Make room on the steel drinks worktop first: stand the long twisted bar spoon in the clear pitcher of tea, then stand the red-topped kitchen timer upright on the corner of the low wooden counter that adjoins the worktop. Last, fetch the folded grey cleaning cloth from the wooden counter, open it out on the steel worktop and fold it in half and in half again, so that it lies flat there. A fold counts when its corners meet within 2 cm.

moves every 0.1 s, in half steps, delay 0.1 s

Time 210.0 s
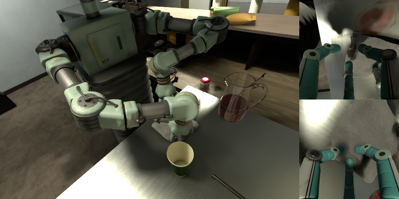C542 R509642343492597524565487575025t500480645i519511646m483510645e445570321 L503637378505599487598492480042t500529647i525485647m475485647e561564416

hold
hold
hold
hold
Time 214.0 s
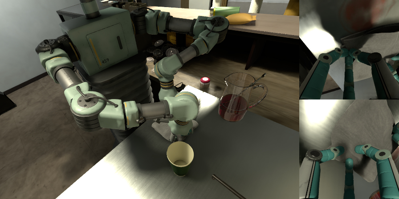C542 R509642343492597524565487575025t500480645i519511646m483510646e445570321 L504642374500598479587489452001t500508647i507495647m493495648e562565419

L498490501t500472481
L498480501i467520469
L499474503500498500500t500483488i477514480m522513480
L498474505502496499500t500504497i500501495m500501494
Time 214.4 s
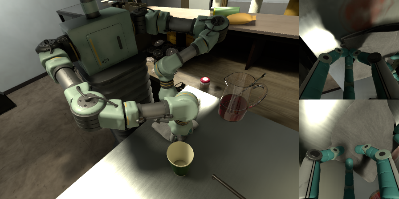C542 R509642343492597524565487575025t500480645i519511646m483510646e445570321 L504641374500598479587490452001t500509647i507495647m493495648e562564419

L499480507503492501500t500520500i517491499m484491499
L497484508504490500500t500522500i520488500m480489500
L498488510505488502500t500520501i521488502m480489502
L498490510507488501500t500507500i510494501m490495501
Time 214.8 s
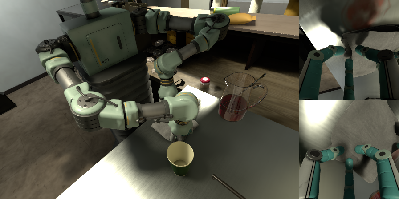C542 R509642343492597524565487575025t500480645i519511646m483510646e445570321 L504638375501598481589491456040t500530646i524486646m477486646e562562419

L500492509507488501500i503499501m497499501
L500492509506486499500
L500492511504486500500i499501500m501500500
L499492512504486500500
